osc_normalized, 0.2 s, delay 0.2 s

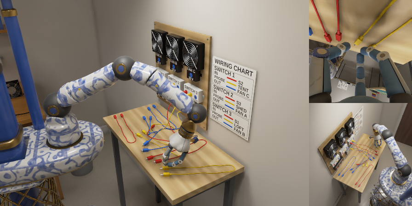R 461 -248 47, -43 13 -89, -19 -98 -5, 18, tips 0 -33 147, 7 4 147, -8 4 147. Base. Camera 179 -1123 771, 23 87 -44, 96 -28 -4

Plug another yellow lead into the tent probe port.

[-0.001, -0.003, -0.001, -0.013, 0.005, 0.002, 0.76, 0.000, 0.000, 0.000, 0.000, 0.000, 0.000, 0.000, 0.000, 0.000, 0.000, 0.000, 0.000]
